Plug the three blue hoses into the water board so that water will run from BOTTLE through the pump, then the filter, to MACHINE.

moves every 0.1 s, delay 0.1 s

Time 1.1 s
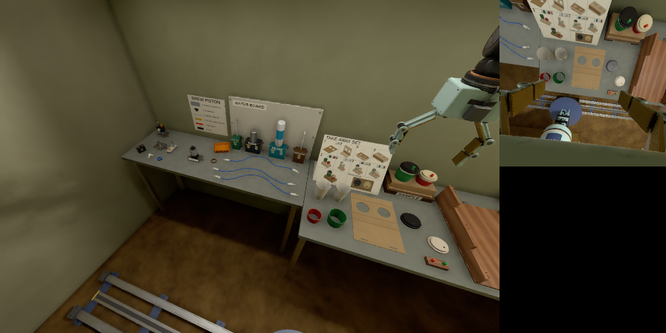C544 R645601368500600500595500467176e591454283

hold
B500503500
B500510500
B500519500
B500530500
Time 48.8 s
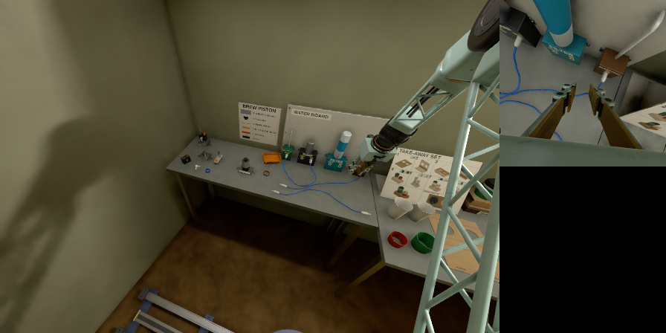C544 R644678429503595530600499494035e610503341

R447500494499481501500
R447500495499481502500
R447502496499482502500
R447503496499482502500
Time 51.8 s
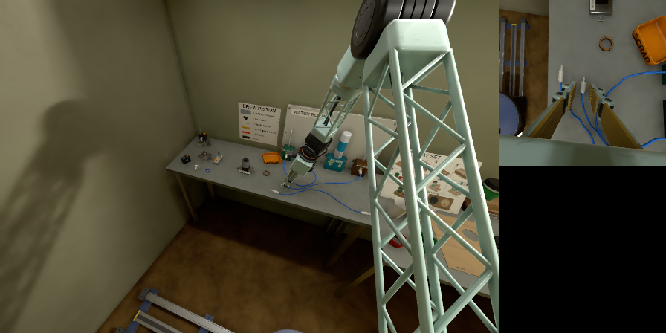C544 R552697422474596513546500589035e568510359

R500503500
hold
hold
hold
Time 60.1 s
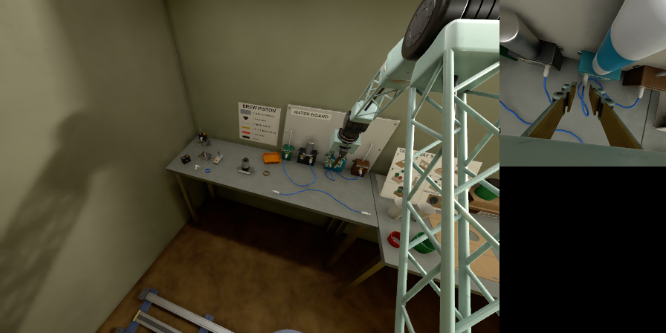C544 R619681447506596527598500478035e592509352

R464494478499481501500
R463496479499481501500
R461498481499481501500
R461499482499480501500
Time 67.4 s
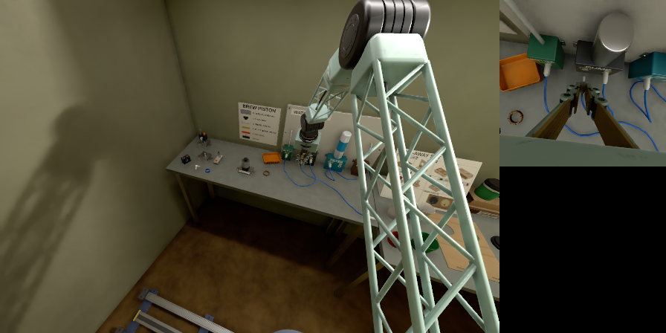C544 R579688459510596527594500466013e565516362

hold
hold
hold
R502501506501500500500
R504501512
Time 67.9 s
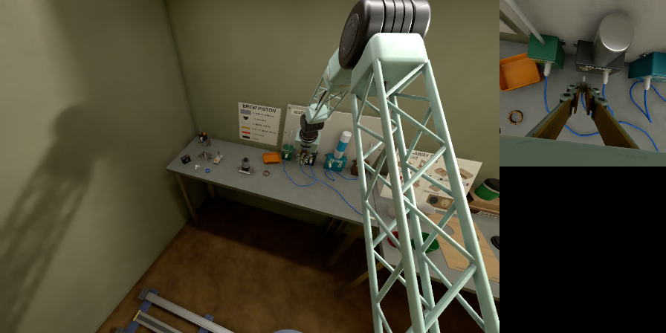C544 R579688460510596527594500466013e565516363

R504501512
R503500509
R503499508
R503500508501500500500
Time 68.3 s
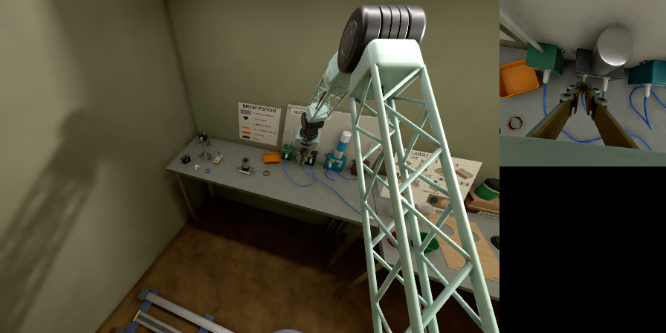C544 R581689464510596527594500466013e565519364

R503499510502500500500
R504498511503500499500
R504497511
R504497512504500499500
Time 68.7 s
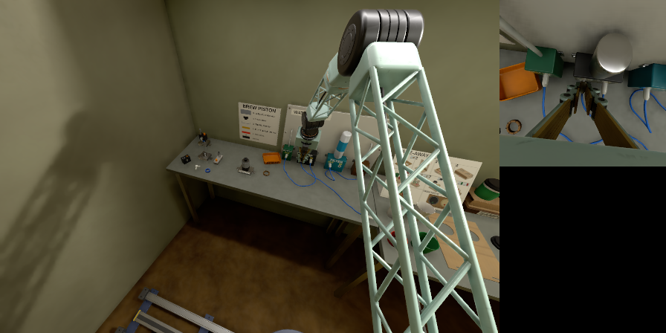C544 R581689466510596527594500466013e566520365

R504497512
hold
hold
R501499503502500500500
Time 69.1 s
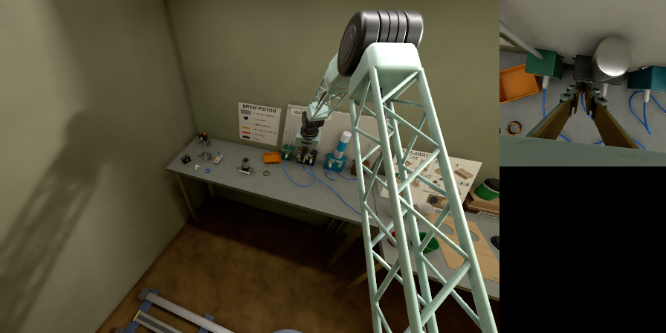C544 R582688467510596528594500466013e566520365

R500500499500500500500
R500501498
hold
hold
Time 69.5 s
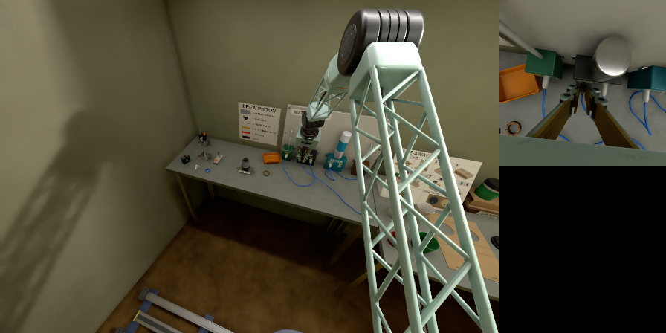C544 R582688467510595528594500466013e566520365

R500500499499500501522
hold
R501501500
hold
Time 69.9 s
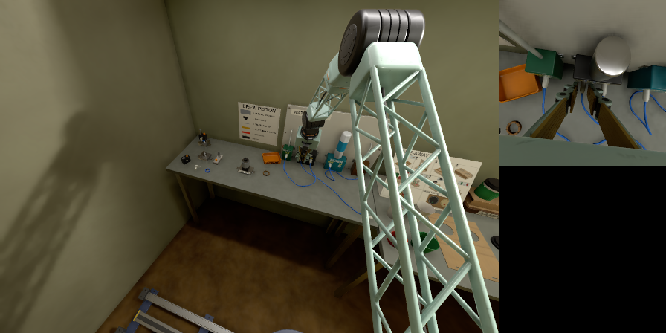C544 R582688467509596528594501467033e566520365

R500500500
hold
hold
hold
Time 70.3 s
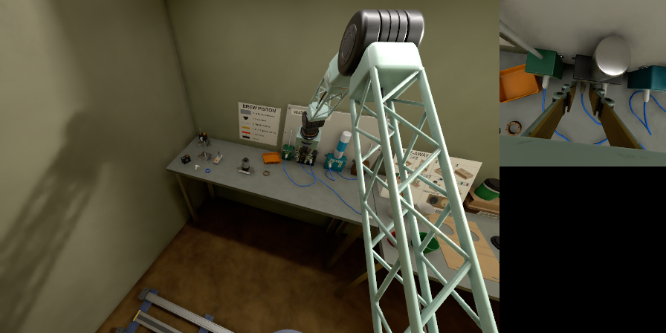C544 R582688467510596528594500466035e566520365

R499490496
R498481491500501500500
R499479484500506500500
R502485478499512500500
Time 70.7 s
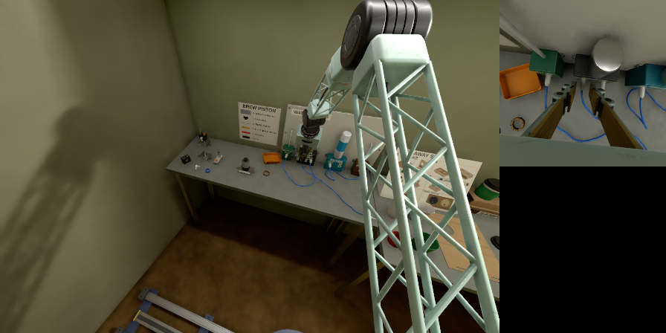C544 R581683465510595528594501465035e566516363

R509491471499516500500
R516491465499518500500
R521494463499519500500
R523496463498519500500
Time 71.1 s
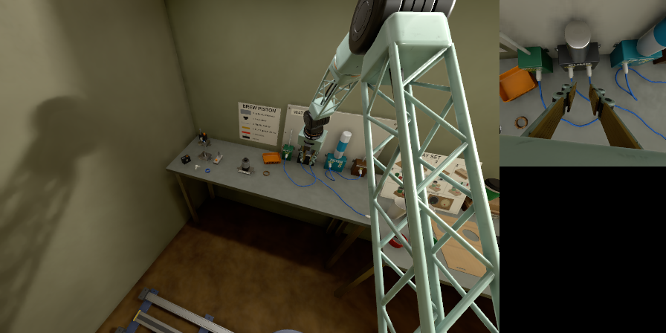C544 R586679451516595526583501444035e565507357

R524498463498520500500
R526499464498520500500
R526499464498519499500
R526500465498519499500
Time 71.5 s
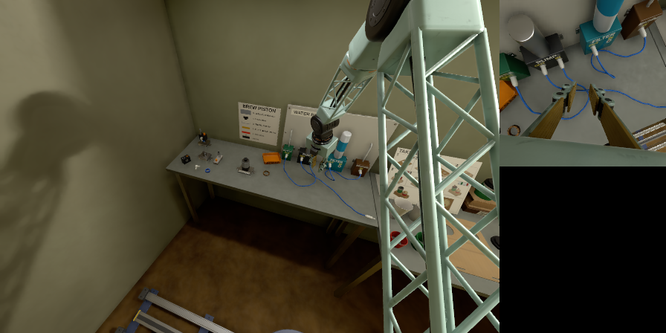C544 R596678436521596520563502423035e569501352

R527501465498520499500
R527502465498520500500
R527502466498519500500
R528502466498519499500
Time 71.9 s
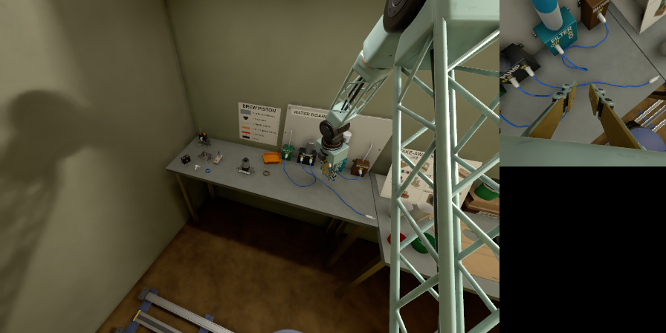C544 R607678421525596513539502408035e574498348

R527503466498519499500
R528503467499519499500
R528504466499519499500
R528505466499519500500
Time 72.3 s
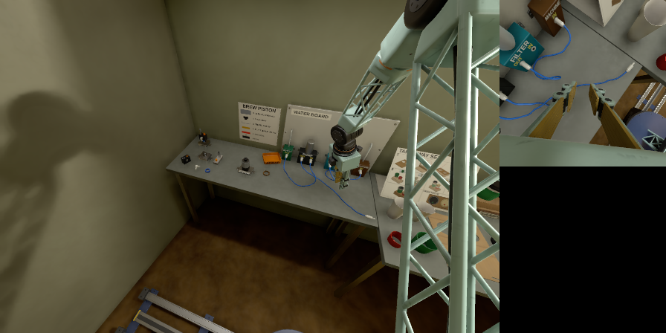C544 R619679406528596505512502401035e581496345

R527505467498519500500
R528505467498519500500
R527506468499519499500
R528507467499519499500
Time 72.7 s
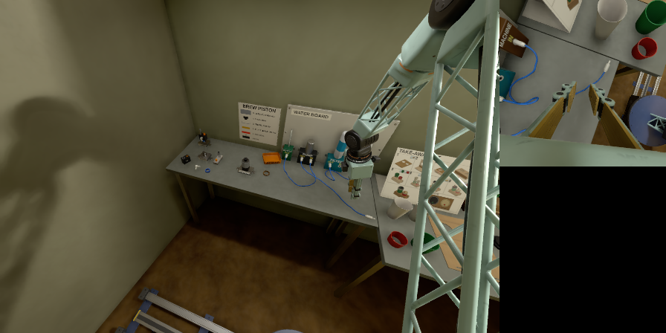C544 R631681392528596497484501401035e590496343

R526509467499519499500
R526510469499519500500
R522510474499516500500
R516509480499512499500
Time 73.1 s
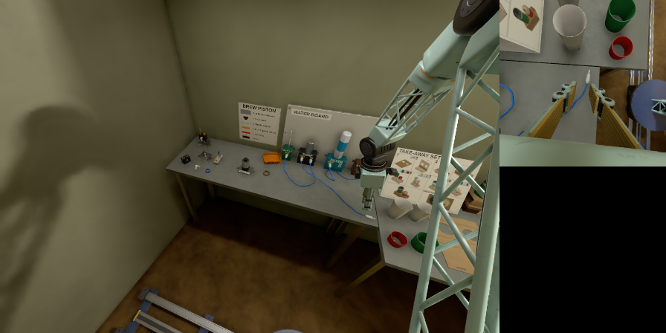C544 R643686377525596488455501411035e602498340

R507506489499506499500
R502502497499502499500
hold
hold
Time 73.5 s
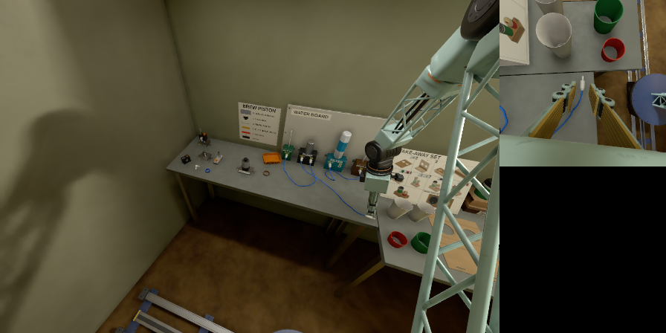C544 R645687374525596486450501414035e604499340

hold
hold
hold
R503514498500496500500
R505526497500492501500
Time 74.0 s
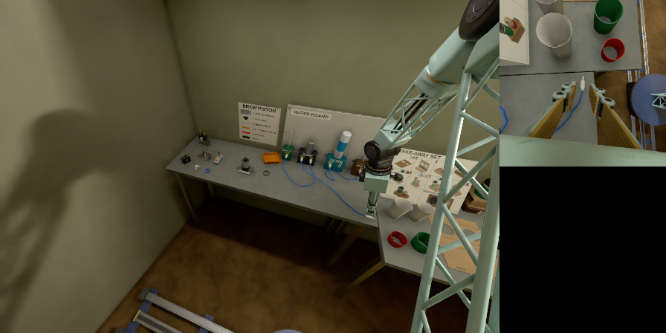C544 R645688375525596486450501413035e604499341

R504527498
R501517499500498500500
R499510501
R500507501
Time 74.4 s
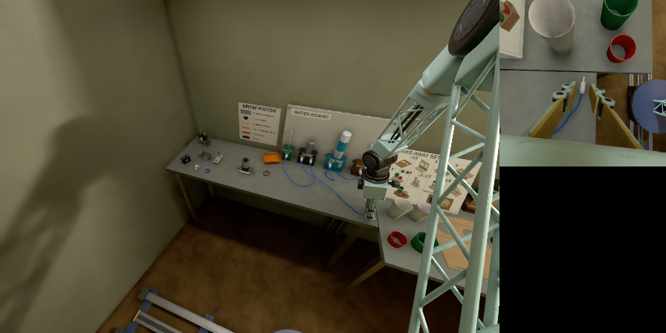C544 R646698374525596487456500410035e607506345

hold
hold
hold
R500500500500500500465
hold
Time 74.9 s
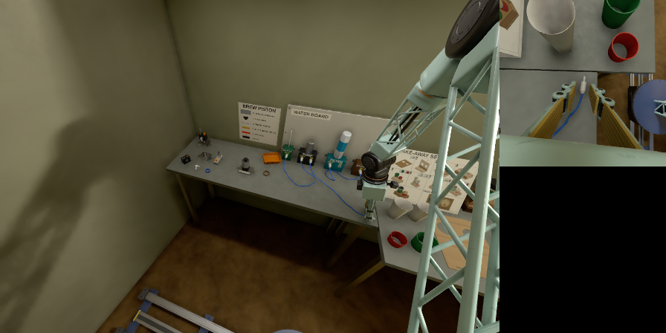C544 R646699374526596487456500410035e607507346

hold
hold
hold
hold
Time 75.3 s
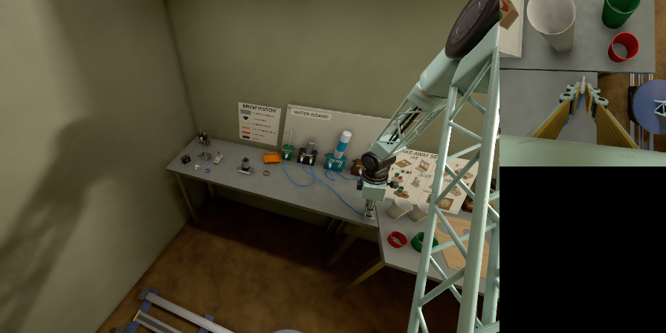C544 R646699374526596487456500410014e607507346

hold
hold
R499489501500496500500
R498479504500492500500
R497473509500487500500
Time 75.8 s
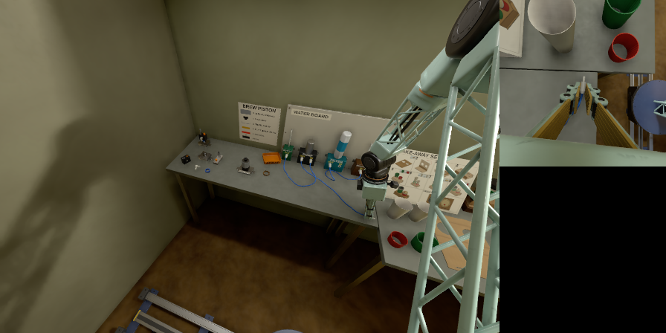C544 R646697374526596488458500409013e607506345

R496476515500483500500
R495480519499482500500
R494482522500482500500
R493487525500482500500
